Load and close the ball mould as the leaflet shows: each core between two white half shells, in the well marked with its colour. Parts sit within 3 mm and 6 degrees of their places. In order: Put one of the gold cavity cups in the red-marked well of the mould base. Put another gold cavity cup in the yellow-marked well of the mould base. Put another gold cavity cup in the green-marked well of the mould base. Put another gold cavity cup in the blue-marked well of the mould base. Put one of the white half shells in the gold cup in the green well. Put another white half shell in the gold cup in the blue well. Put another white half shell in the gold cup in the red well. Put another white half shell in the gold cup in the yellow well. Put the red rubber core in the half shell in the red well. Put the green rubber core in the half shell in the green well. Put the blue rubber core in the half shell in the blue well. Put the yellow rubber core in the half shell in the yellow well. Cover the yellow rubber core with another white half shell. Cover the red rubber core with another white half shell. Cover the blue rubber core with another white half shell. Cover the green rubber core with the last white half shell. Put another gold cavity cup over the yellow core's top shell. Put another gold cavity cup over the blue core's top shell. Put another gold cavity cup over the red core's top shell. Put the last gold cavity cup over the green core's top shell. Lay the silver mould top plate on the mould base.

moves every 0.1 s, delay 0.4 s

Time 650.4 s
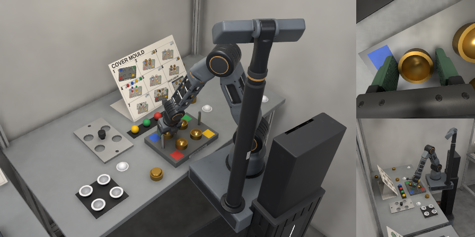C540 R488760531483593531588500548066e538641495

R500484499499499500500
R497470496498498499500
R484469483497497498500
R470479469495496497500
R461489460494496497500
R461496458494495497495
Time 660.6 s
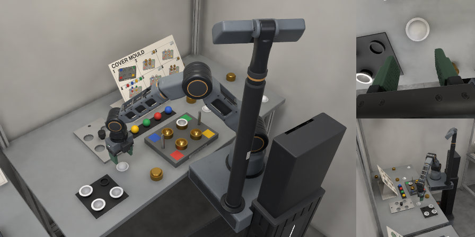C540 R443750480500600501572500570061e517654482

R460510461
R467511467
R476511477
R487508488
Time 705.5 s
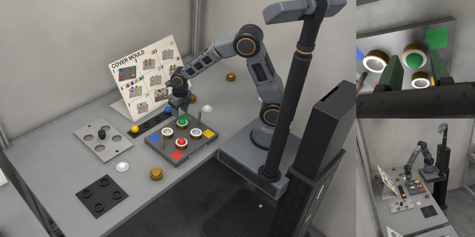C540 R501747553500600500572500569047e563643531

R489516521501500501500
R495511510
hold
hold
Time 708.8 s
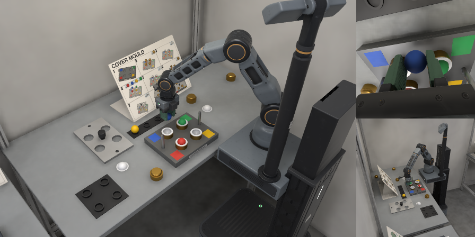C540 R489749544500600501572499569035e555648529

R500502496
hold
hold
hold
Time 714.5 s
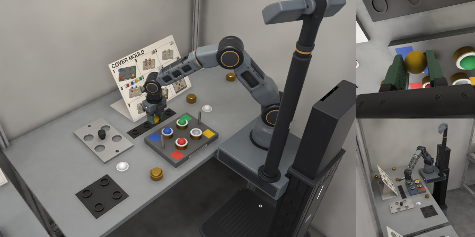C540 R478745536499600500572500569035e549652526

R555505490
R552510491
R540515493
R526517496
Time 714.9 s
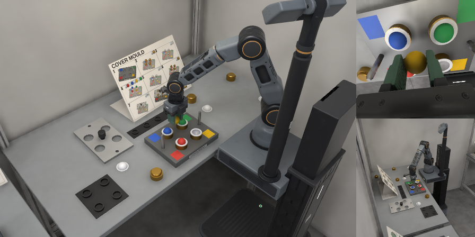C540 R501743532499600500572500569035e566641523

R511512498
hold
R501500500
hold
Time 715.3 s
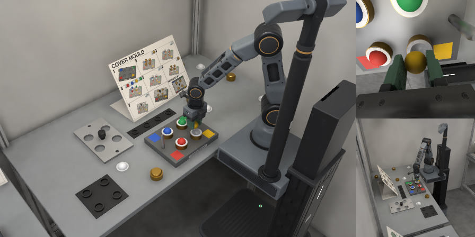C540 R520747529499600500572500569035e579636521

R500501500
R499507500
R499514499
R500515500
R500511500
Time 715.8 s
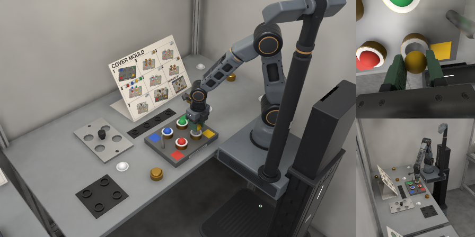C540 R522749529500600500572500569035e579636521

R500507500
R500505500500500500512
hold
hold
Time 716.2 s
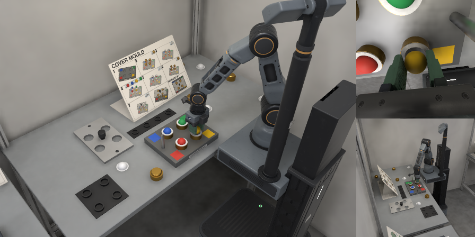C540 R522754529500600500572500569035e575637521

hold
hold
hold
hold
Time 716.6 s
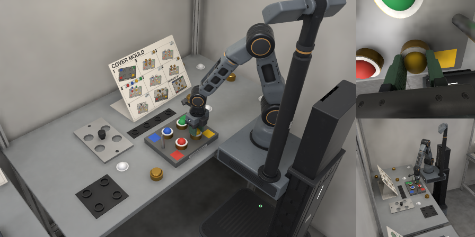C540 R522756529500600500572500569035e573638522

hold
R501484501500500500514
R504470504
R516470517
R529480532
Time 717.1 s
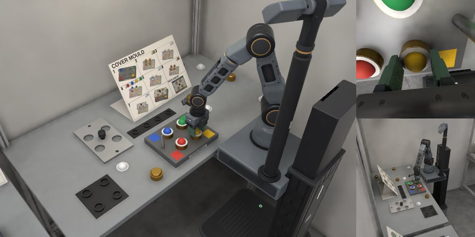C540 R522756529500600500572500569047e573638522

R536489540500500500500
R539494543
R540498543
R540501543
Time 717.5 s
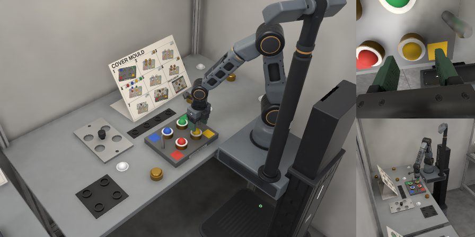C540 R525747531500600500572500570061e582635521

R541502542
R542502541
R543503540
R544503539
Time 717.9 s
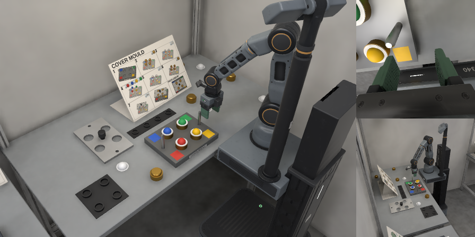C540 R540744549499600499572501570061e594634521

R545504539
R545505537
R546506536501500499500
R547506535
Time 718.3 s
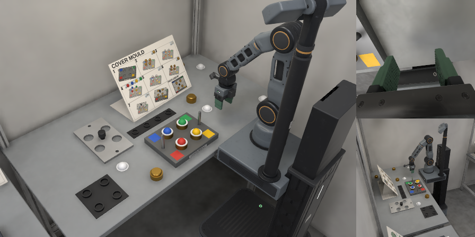C540 R556744565499600499572502570061e596633521

R547507534
R548508533
R549510533
R549511532
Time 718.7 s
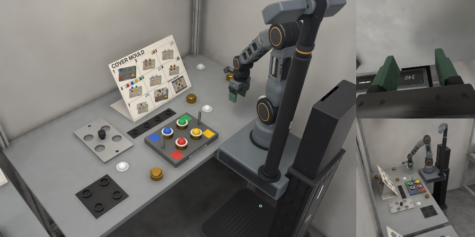C540 R575746581498600499572502570061e596634527

R547514531501500498500
R544517529
R535520523
R524519516
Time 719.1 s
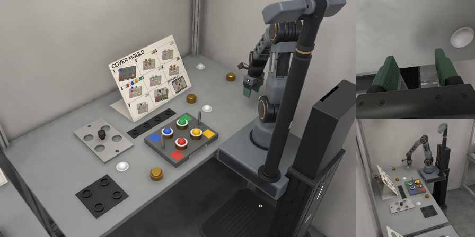C540 R594749595498600499572502570061e598636538

R512512508
R504505503
hold
hold
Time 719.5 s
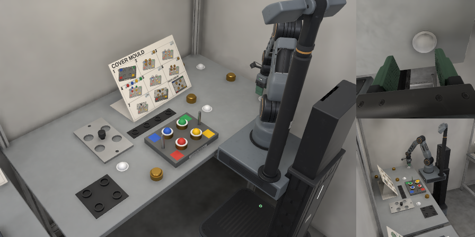C540 R611756606499600499572501570061e604641552

hold
R499512500
R498524499
R498526499
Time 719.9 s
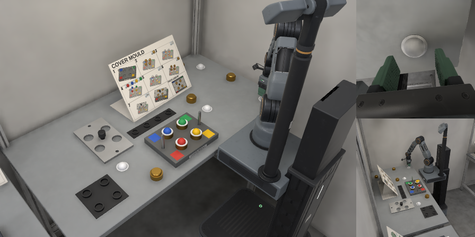C540 R614759608500600500572500570061e606643555

R499520500500500500496
R500512500
R500506500500500500496
hold
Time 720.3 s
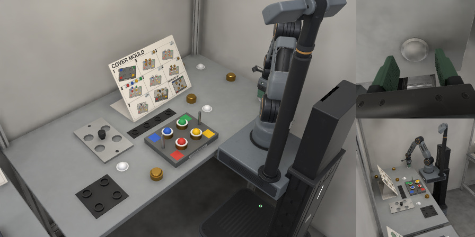C540 R614764608500600500572500570061e606645559

hold
R501501500501500500496
hold
hold
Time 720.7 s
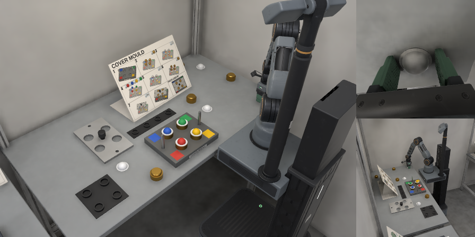C540 R613770608500600500572500570061e606648563

R500501501500500500496
R500501500500500500496
R500501500500500499496
hold
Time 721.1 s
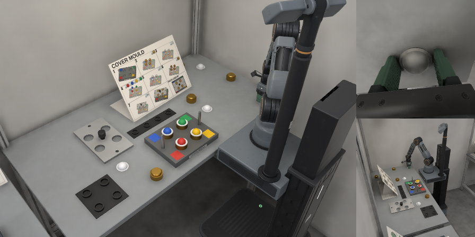C540 R613770608499600500572500569055e607648563

R500501500500500500496
R500501500500500500505
R499493499
R495478497
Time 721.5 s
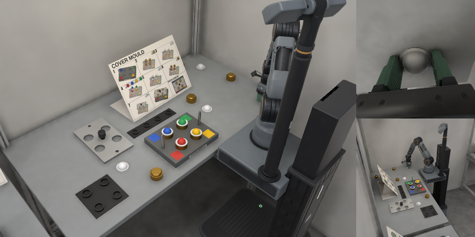C540 R613770608500600500572500569051e607648563

R486467490
R473465481
R463470474500500501500
R457474470
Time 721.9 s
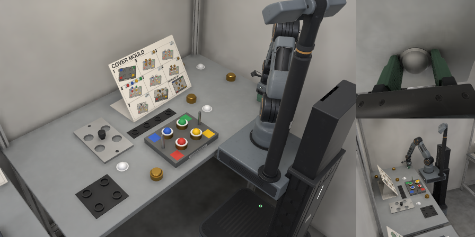C540 R613769608500600500572500569050e606647562

R455479468
R454483468
R454485468
R454487467
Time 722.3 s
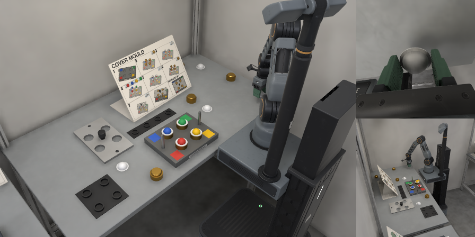C540 R604755601500600500572500569050e601639548

R453488465
R454490465
R455491464
R455492463
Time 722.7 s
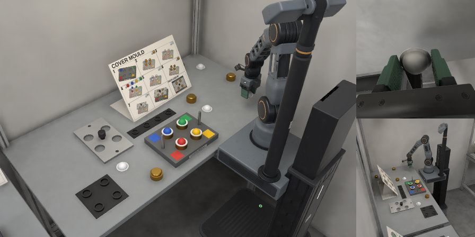C540 R585748588500600501572499569050e597635531

R455493462
R456494461
R457495460
R458496459498500501500
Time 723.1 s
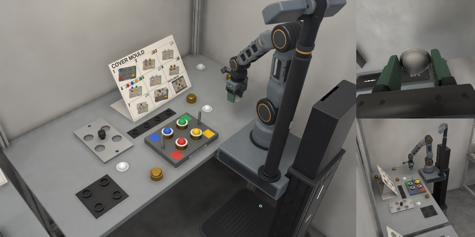C540 R567743573501600501572499569050e598633521

R458499458
R458501458
R459504458
R460509459
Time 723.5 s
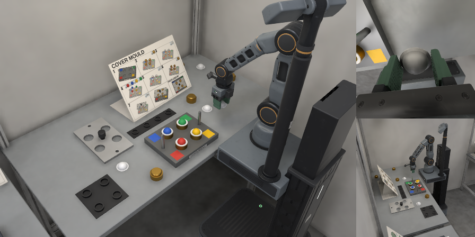C540 R549740557501600501572498569050e599633518

R466516465
R477521476
R487518487
R495509495
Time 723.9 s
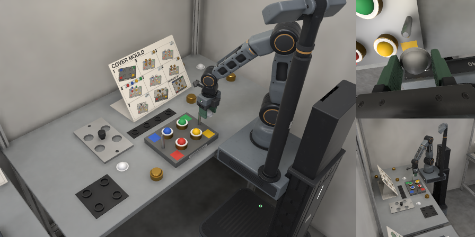C540 R532740539501600501572499569050e592634520

hold
hold
hold
R500509500
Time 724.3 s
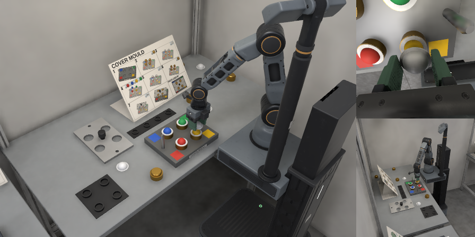C540 R522748529500600500572499569050e580636521

R500517500
R500519500
R500514500
R500509500
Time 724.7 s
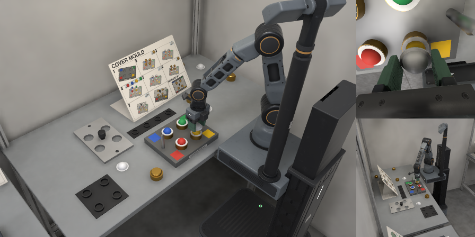C540 R522748528500600500572500569050e580636521

R500505500500500501511
hold
hold
hold
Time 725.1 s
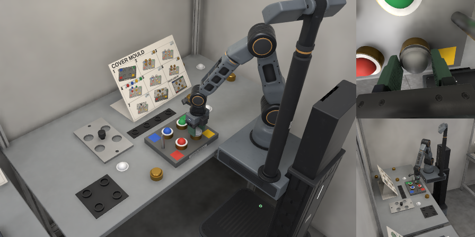C540 R522755528500600500572500569050e574638521

hold
hold
hold
hold
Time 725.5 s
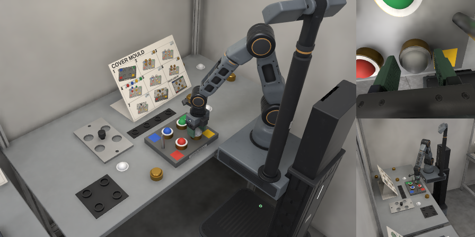C540 R522756528499600500572501569061e573638522

R500484500
R501468502
R504457511
R507457522
R510466537499500499500
R514479547
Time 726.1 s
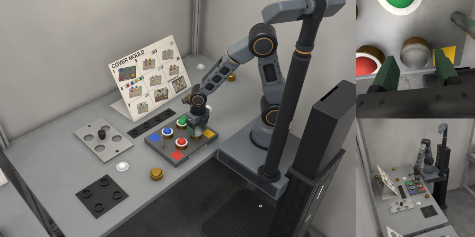C540 R522752528499600500572501569061e575637521

R515493554
R516502556501500499500
R516510555
R516515554
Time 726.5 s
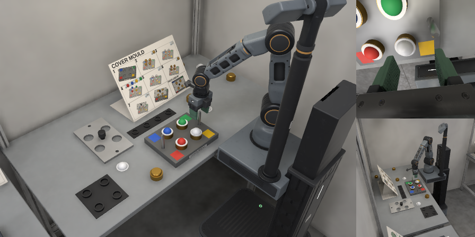C540 R525736539499600499572501569061e589634521

R515521553
R514526550
R513533546
R512537540
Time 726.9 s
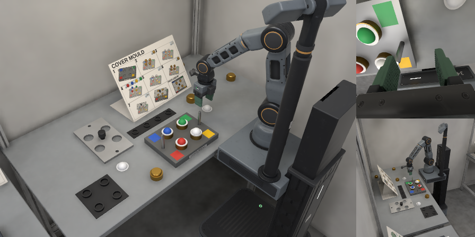C540 R531738562500600499572501569061e588634525

R508536527
R505530515
R502519506
hold
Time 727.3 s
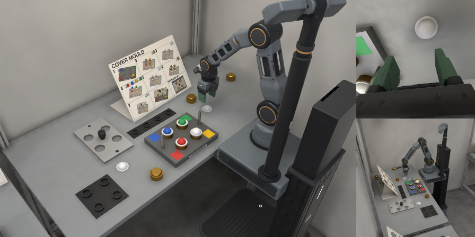C540 R537749581500600498572501569061e580638537

R500501500501500500500
hold
hold
R500512500
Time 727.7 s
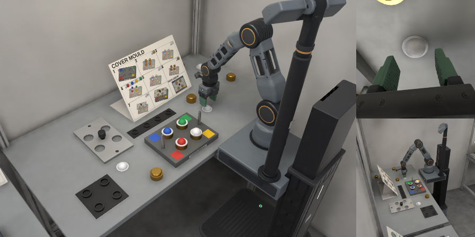C540 R538759587500600499572501569061e574643547

R500523499
R500526499
R500520499501500500496
R500512499
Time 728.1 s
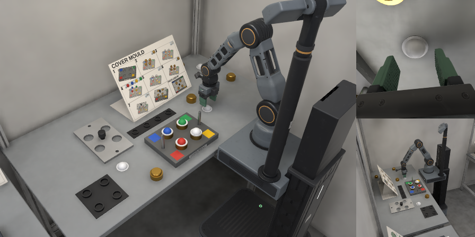C540 R538759587500600500572500569061e574643547

R500506500500500500496
hold
hold
R499501500500500500496
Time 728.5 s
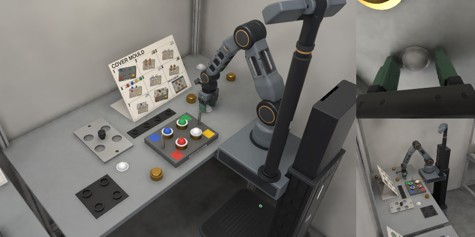C540 R538769586500600500572500570061e569647551

hold
R500501500500500500496
hold
R500501500500500500496
hold
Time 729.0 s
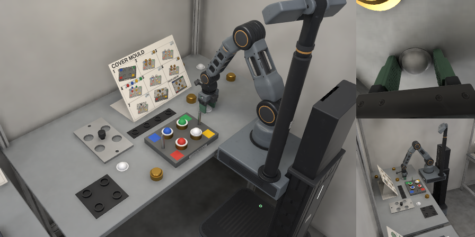C540 R538770586500600500572500570056e569648552

R500501500500500500496
R500501500500500500505
hold
R500498500
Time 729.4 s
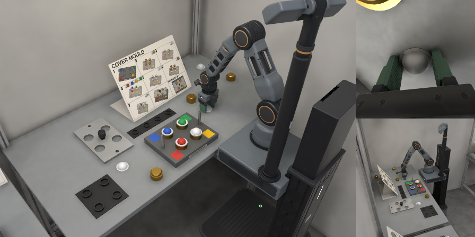C540 R538770586500600500572500570051e569648552

R500486499500500500505
R498471496
R494459487
R490457477
R486459468500500500500
R483465462
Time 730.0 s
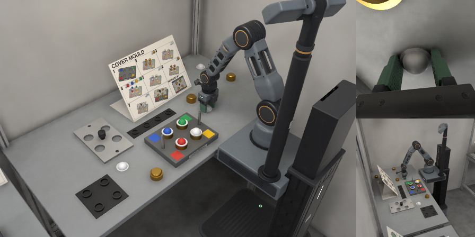C540 R538768586501600500572500570050e570647551

R481470458
R480475456
R479478453
R478481452
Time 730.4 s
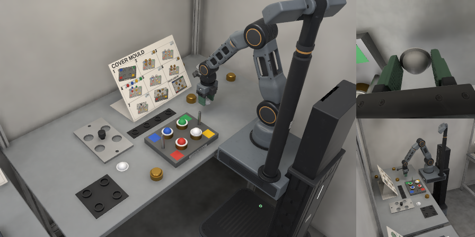C540 R534751578500600501572499570050e578639538

R477485451499500501500
R477488451
R477492450
R477496450499500500500
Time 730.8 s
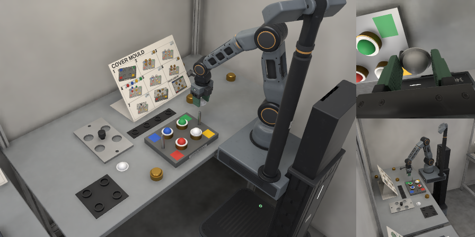C540 R527739560501600501572499569049e583635527

R477502449
R477509450
R479519455
R482528462
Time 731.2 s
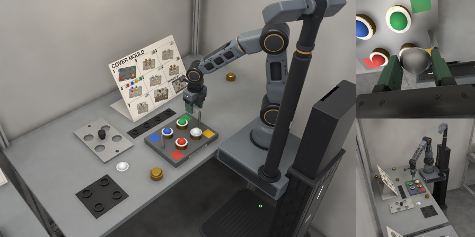C540 R517734540500600501572499569049e585635522

R488531475
R494529487
R498518495
hold
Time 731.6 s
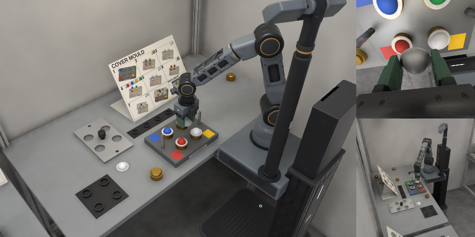C540 R509737520500600501572499569049e577637518

hold
hold
R499509501499500499500
R499517501
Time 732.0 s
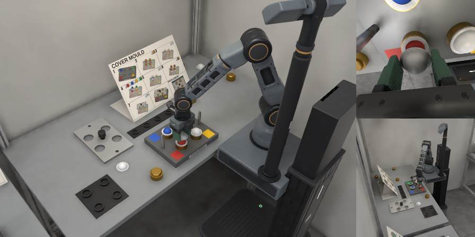C540 R506748513500600501572500569049e568640516

R499519501
R501514501
R501509501
R500505500500500500512
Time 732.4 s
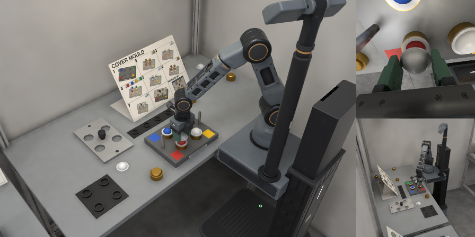C540 R506749512500600500572500569049e567640516

hold
hold
hold
hold
